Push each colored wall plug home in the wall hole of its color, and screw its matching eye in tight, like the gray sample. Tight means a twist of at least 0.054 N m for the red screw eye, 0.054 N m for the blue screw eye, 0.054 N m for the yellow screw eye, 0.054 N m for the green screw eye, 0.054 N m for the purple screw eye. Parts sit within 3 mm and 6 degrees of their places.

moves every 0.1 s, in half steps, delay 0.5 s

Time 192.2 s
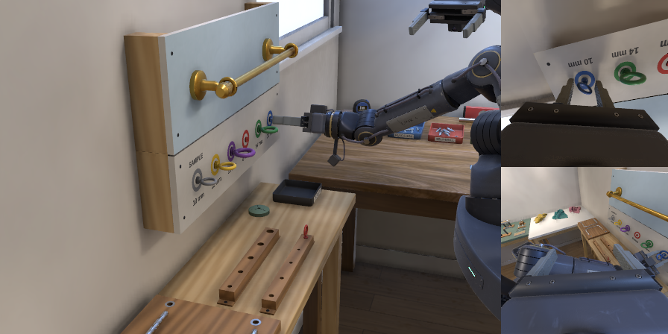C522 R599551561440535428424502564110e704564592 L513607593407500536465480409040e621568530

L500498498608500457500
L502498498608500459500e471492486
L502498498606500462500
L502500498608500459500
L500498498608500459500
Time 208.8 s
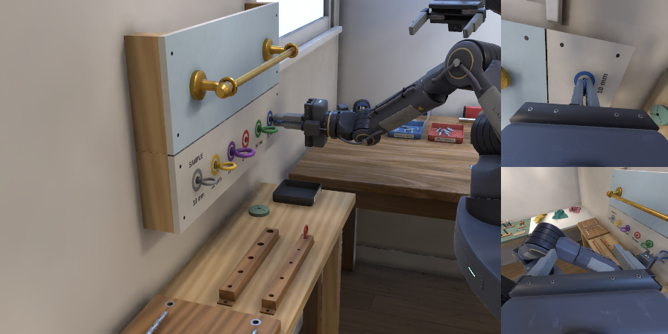C522 R599551561440535428424502564110e704564592 L512607594407500536499600498005e607562523

L500500500392500541500
L500500500392500541500
L500500498392500543500e527522516
L500500498394502540500
L500500498394500540500
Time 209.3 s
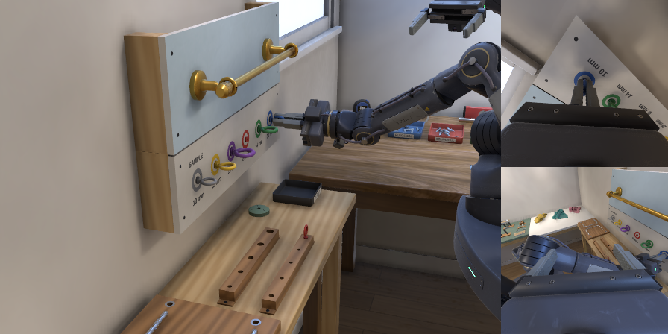C522 R599551561440535428424502564110e704564592 L512607594407500536469549419005e616565528

L500500500396500540500e523526515
L500500500392500541500
L500500498394500540500
L500500498392500543500
L500500498392500543500e517526511
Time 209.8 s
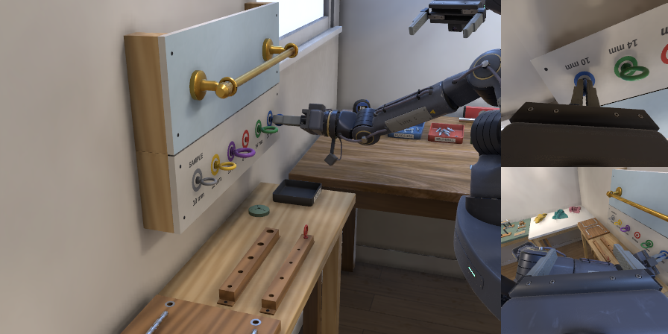C522 R599551561440535428424502564110e704564592 L512607594407500536471440425005e623571532

L500500498392500541500
L500500498394500540535
L500500500396500540500
L500500500408500536500e510520507
L500500500480500507500
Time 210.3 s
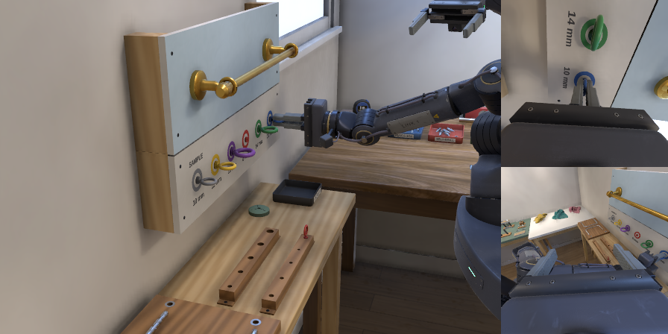C522 R599551561440535428424502564110e704564592 L512607594406500535501400501005e627575535

L500498498557502477500
L500496496598500462500
L500498496608500459500e490484493
L500498498610500459500
L500500498608500457500
